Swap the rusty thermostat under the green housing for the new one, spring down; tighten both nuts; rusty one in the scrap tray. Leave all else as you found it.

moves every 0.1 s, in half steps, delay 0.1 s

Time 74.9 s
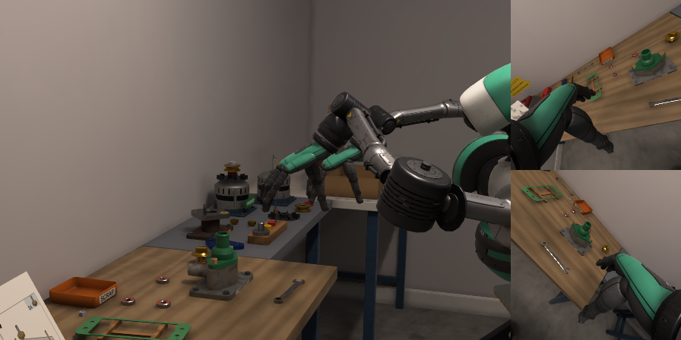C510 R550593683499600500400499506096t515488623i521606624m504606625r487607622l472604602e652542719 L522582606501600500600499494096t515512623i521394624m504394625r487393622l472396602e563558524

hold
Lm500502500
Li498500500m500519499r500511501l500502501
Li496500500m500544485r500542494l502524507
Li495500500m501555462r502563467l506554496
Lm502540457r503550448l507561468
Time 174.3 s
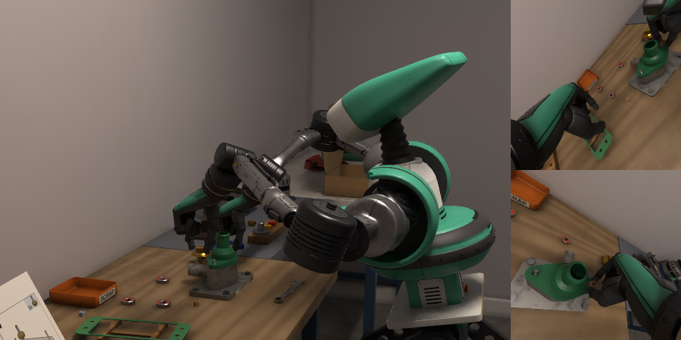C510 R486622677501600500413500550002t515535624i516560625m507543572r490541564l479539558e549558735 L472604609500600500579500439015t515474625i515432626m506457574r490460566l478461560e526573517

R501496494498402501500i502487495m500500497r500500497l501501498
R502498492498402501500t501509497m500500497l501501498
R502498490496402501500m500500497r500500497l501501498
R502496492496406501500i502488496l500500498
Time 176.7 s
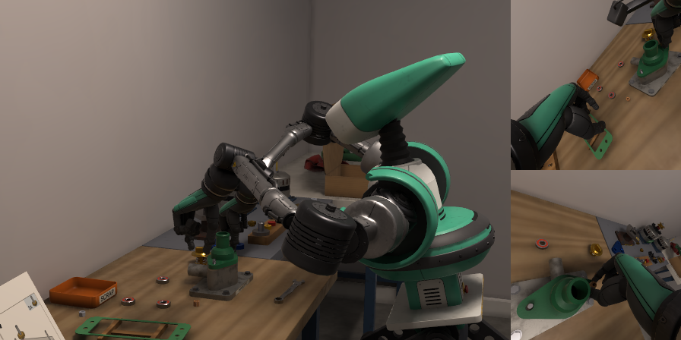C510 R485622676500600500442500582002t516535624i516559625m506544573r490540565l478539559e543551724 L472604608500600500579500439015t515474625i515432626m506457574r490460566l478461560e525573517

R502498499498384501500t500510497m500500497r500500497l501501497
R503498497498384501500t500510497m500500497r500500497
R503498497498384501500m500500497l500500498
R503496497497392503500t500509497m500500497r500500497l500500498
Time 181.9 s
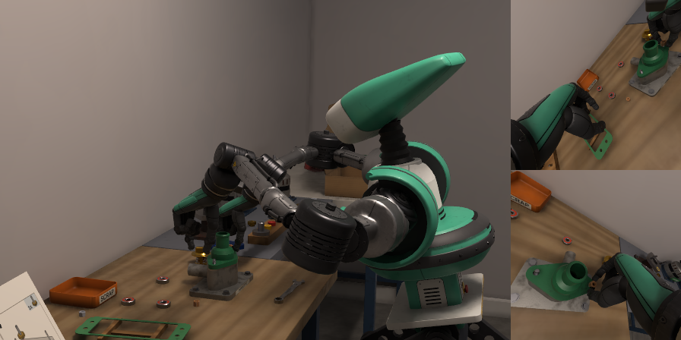C510 R485622676499600499423500564007t515531624i516563626m507543573r490540566l478539559e548572739 L472604608500600500579500439015t515474625i515432626m506457574r490460566l478461560e525573517

R502500500503608497500e450418408
R502498500502594499500t500505500i500495500e466428420
R500498500502564499500t500505499i500495499r500500499l501500500e482452440
R500498500500510498500t501509497i501490497m500500498r500500497l501500498e505450470
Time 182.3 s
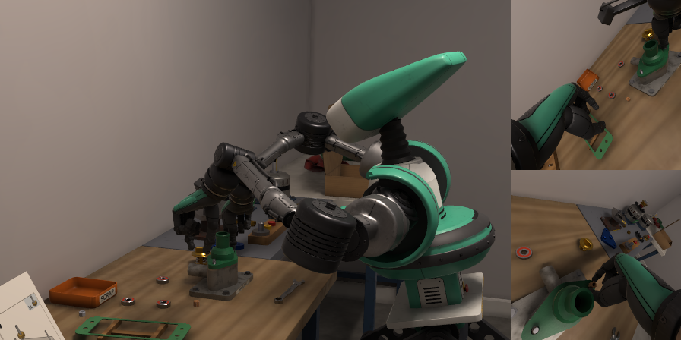C510 R486622676499600500483500599005t515533625i516561626m506543574r490540566l478539560e538558722 L472604608500600500579500439015t515474625i515432626m506457574r490460566l478461560e525573517

R500498502500444500500t502513496i502488496m500500497
R502496500500400502500m500500497r500500497l501500497
R502498500498386501500m500500497r500500497
R502498499498386501500t501512496m500500497r500500497l501500498
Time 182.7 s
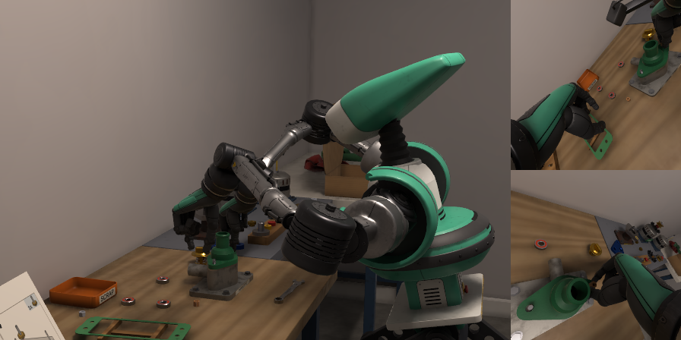C510 R485622676500600500443500582001t516535624i516558625m506544571r490540563l479540557e543551724 L472604608500600500579500439015t515474625i515432626m506457574r490460566l478461560e525573517

R502496499498386501500m500500497r500500497l500500498
R503496497498386501500t500511497i502489496m500500497r500500497l500500498
R503496497498388501500e573530565
R503496497497392503500t501509497i502488495m500500497r500501497l500501498
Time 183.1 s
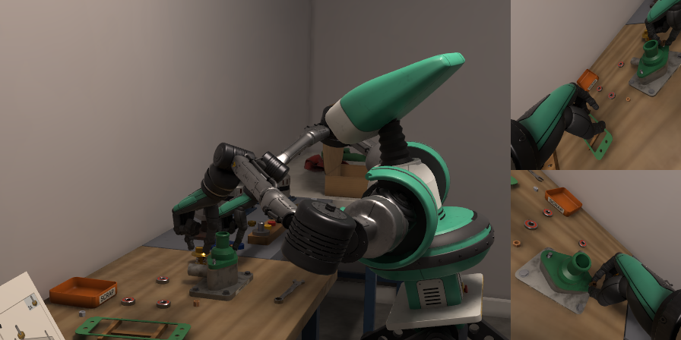C510 R485622677501600500401501514001t515536624i516560625m506544567r490540559l479540554e557555741 L472604609500600500579500439015t515474625i515432626m506457574r490460566l478461560e525573517

R501496496497402503500
R500496498497412503500t501507497i501489496
R500494498498434501500t501503499i501496499m500500501r500500501
R501496496498460501500t501500500i500501500r500499501l500499501
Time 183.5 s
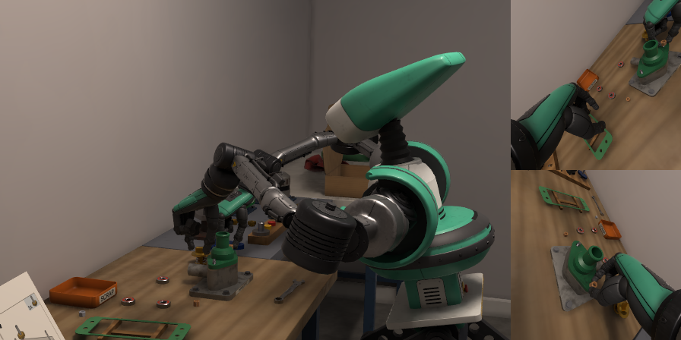C510 R485622676500600501414500449001t514536624i516559625m506544565r490541557l479541553e566562748 L472604609500600500579500439015t515474625i515432626m506457574r490460566l478461560e525573517

R502496490498476501500t501500500i500502500e492556508
R500498498500492500500t501500500i500503500e491590512
R500504508500534498500t500499500e496564507
R498502508500574498500e496504499
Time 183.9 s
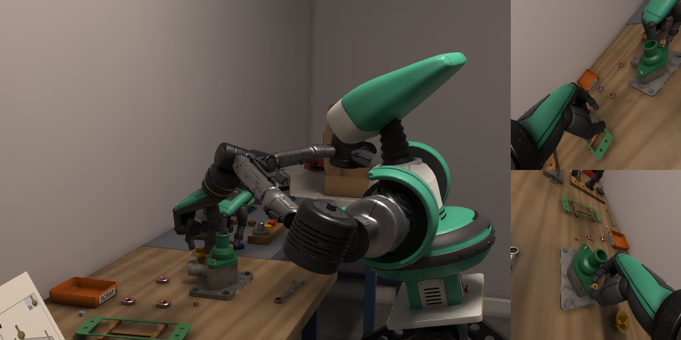C510 R486621676500600500421500439005t515534624i516562625m506544566r490540558l478540553e565573751 L473604608500600500579500439015t515474625i515432626m506457574r490460566l478461560e525573517

R500500500500596498500t500498500m500500502r500500502l501500502e479472487
R502500499502606499500i499500500m500498504l500500503
R500502500502612499500t501498500r500501504l500500503
R498500501502614499500m500499503r500501503l500500503
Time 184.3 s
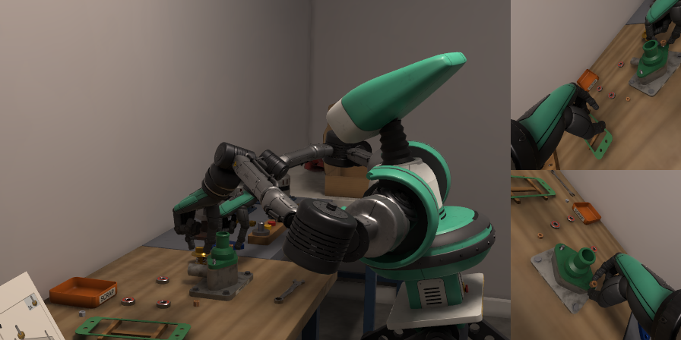C510 R486621676501600499400501495007t514532624i516563625m506543568r491540560l479540555e561572748 L473604608500600500579500439015t515474625i515432626m506457574r490460566l478461560e525573517

R500500502504616499500r500500503
R500500500504616499500m500500502e419466419
R500500498504616499500r500500502l500500501e433440412
R500498500503616497500i499500500m500502503r499500502l501500502e445422402
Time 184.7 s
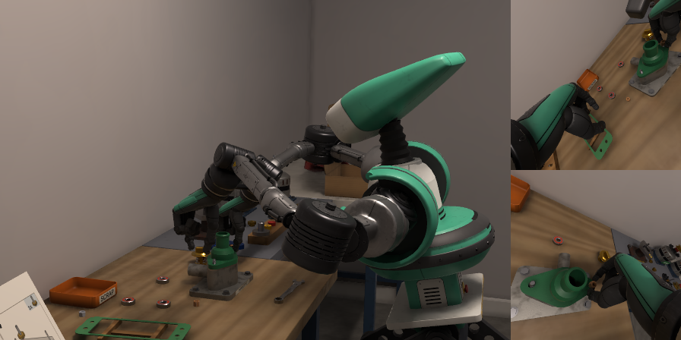C510 R485622676500600499436501577007t515531624i515563625m506542571r491540564l478539558e545567735 L472604609500600500579500439015t515474625i515432626m506457574r490460566l478461560e525573517

R500498502503596497500t500504500i500496500e467428414
R500496502502564499500m500501502r500500501
R501498502502504500500t500504500i501495500
R501500502500438500500t500501499i500498499e529482532
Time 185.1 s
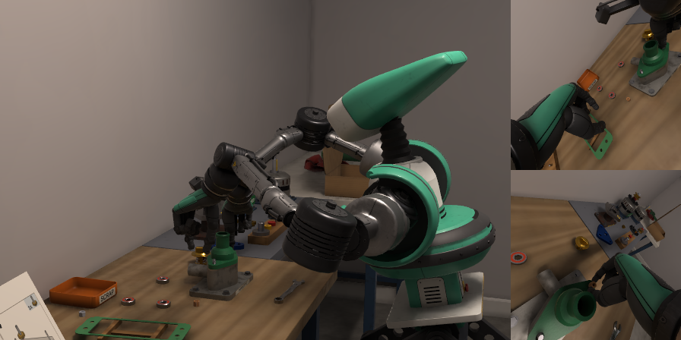C510 R485621676500600500489500599004t515533624i516560625m506544574r490540566l479539560e537555719 L472604608500600500579500439015t515474625i515432626m506457574r490460566l478461560e526572517

R501498502500398502500t500506498i501494498m500500498r500500498l500500498
R502498499500386502500t501511496i502490496m500500497r500500497
R502496499500384502500t500512496m500500497l500500497
R502496499498384501500t500511497i501490497m500500497r500500497
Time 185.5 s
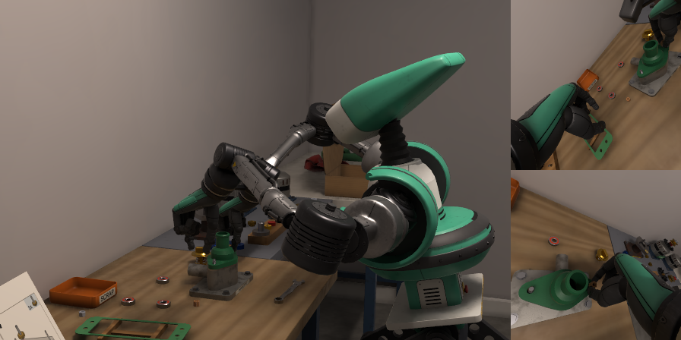C510 R485622676500600500427500568001t516535623i516559625m506544572r490540564l479539558e546553729 L472604608500600500579500439015t515474625i515432626m506457574r490460566l478461560e525573517

R502496499498386501500i501489496m500500497r500500497l501501498e579526575
R503496497497388503500m500500497r500500497l501501498
R501496496497394503500t501508498m500500497r500500497l501501498
R500496498497402503500m500500497l500500498
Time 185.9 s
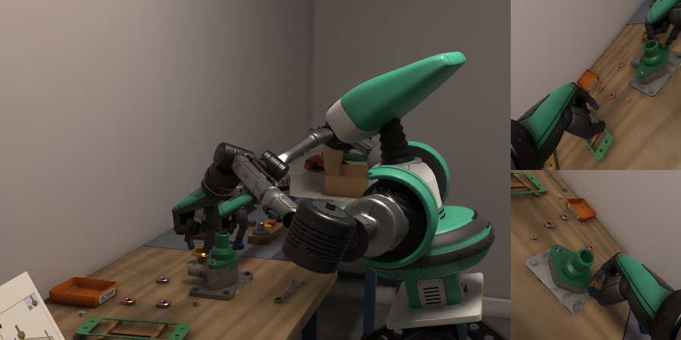C510 R485622676501600500400501493000t515536623i516560625m506544569r490540560l479540555e561558744 L472604609500600500579500439015t515474625i515432626m506457574r490460566l478461560e526573517

R500494498497412503500t502506498i502490497r500500498
R500494498497436503500t501503499i501496499m500500501r499500500l500500501
R501496496498464501500t500500499i500501500r500500501
R502498490500476500500t500500499i500502500e488554505
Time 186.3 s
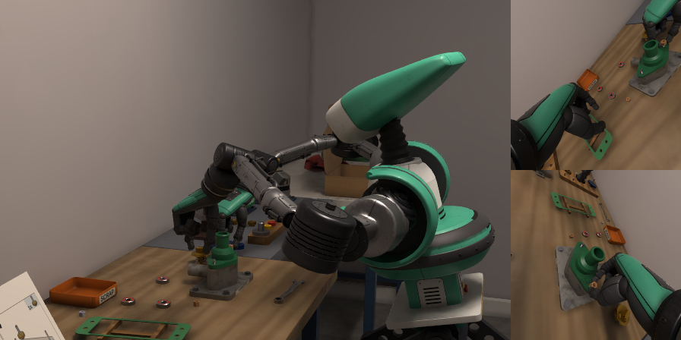C510 R485621676500600500419500442002t515535624i516559625m507544567r490540559l479540554e566565749 L472604609500600500579500439015t515474625i515432626m506457574r490460566l478461560e525573517

R502498499500492500500t500500499i499502500e491590510
R500502508500536498500t500501500e498564508
R498502508502578499500e494504499
R500500500502600499500e475472486
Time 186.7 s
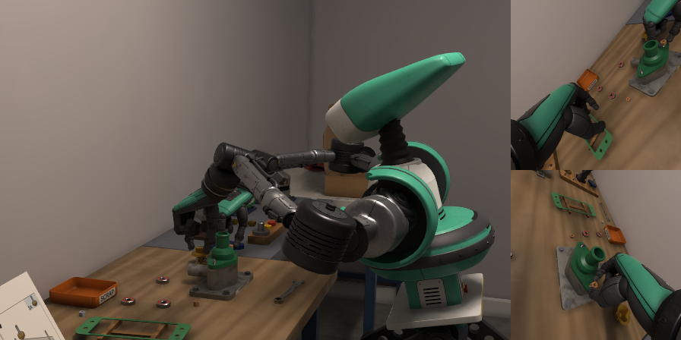C510 R486621676501600500413501452004t515534623i515562625m507544568r491540560l479540555e565577751 L472604609500600500579500439015t515474625i515432626m506457574r490460566l478461560e525573517

R500500500502608499500
R500500502502612499500
R500500502502614500500
R500500502504616499500
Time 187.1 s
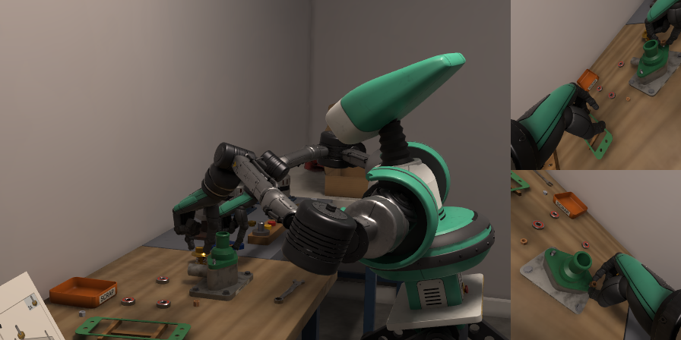C510 R486621676501600499404501527004t515534624i515563625m507544568r491540560l479540555e557572746 L472604608500600500579500439015t515474625i515432626m506457574r490460566l478461560e525573517

R500500500504616499500e419468419
R500500500505616497500t500499500m500500501r500500501e433436410
R500500502505616497500t500499501m500500506r500500505l500499504e447420403
R500498502504594499500r499500506e468432420 Le502498500
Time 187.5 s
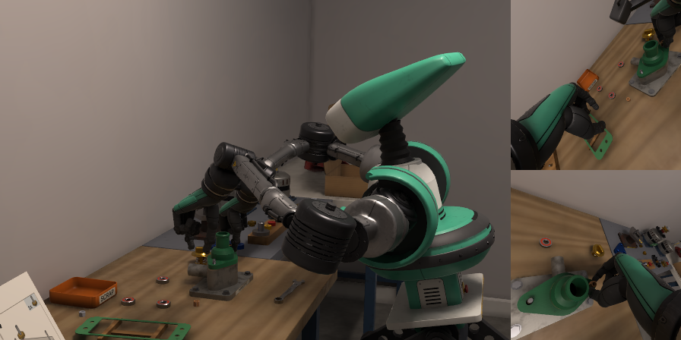C510 R486622676500600499455501590005t514533624i515562625m507544569r491540560l479540555e541565730 L472604608500600500579500439015t515474625i515432626m506457574r490460566l478461560e525573517

R500496502502560500500t501505499i501495499m500500503r499500504e485452445
R501498502500498500500t502511497i502489497m500500497r500501498l500500498e511450480
R500496502500432500500t502513496i502488496r500500497l501500497e538452522
R501496502500396502500m500500497r500500497
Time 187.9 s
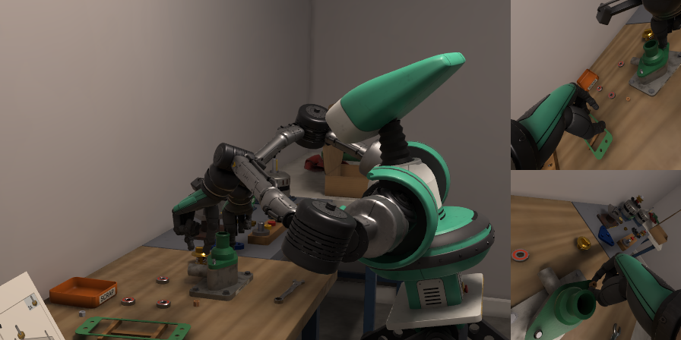C510 R485622676500600500477500597002t515535624i516559625m507544571r490540564l478540557e538553718 L472604608500600500579500439015t515474625i515432626m506457574r490460566l478461560e526573517

R502496500498386501500m500500497r500500497l501501498e560510583
R500496498498384501500m500500497l500501498
R500496498500384502500m500500497r500500497l500500498
R503496497499386504500m500500497r500501497l500500498
